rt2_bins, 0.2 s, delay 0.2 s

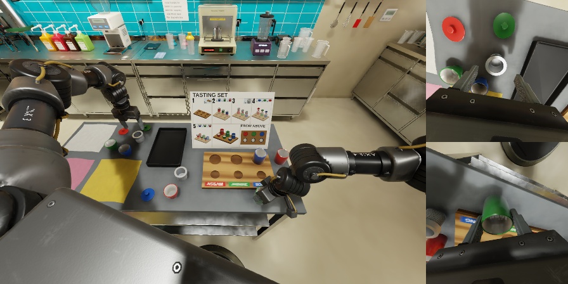R 423 -80 49, 15 20 -97, -80 59 0, 57. L 530 626 108, 0 -1 -100, 28 -96 1, 80. Base. Head 20 49. Camera 124 27 655, 62 23 -75, 34 -94 0

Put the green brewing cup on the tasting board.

0 129 129 142 128 128 128 131 128 128 128 128 128 128 70 128 128 128 128 128
